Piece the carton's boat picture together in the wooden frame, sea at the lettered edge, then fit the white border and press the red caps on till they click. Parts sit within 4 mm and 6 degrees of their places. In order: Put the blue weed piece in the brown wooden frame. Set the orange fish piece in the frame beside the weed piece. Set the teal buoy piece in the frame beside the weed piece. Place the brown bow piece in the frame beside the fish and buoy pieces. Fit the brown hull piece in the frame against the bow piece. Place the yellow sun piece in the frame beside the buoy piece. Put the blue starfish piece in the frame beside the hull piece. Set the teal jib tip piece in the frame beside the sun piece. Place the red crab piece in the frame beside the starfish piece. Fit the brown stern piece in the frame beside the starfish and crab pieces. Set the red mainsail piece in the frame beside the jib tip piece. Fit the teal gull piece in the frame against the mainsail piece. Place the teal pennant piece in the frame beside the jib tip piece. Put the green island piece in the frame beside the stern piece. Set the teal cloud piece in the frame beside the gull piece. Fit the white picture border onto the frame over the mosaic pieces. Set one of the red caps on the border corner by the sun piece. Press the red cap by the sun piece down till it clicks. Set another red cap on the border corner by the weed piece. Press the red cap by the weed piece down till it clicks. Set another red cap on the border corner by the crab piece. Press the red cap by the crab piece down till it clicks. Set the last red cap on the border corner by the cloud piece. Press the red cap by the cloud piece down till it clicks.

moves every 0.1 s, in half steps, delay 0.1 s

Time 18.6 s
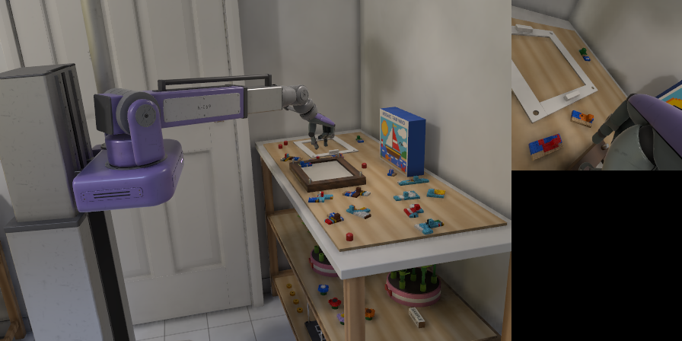C519 R553623676500600499581500559011t515527621i515569623m507536586r492532578l482532570e511570639

R589526561502448500500
R559532540502466498500
R528532519502482500500
R508520505
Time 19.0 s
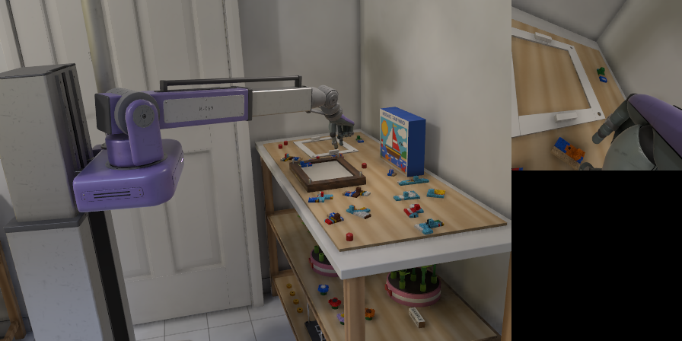C519 R569628687500600500559500581011t515527621i515569623m507536586r492532578l482532570e535574646

R500508498500498500500
hold
hold
hold
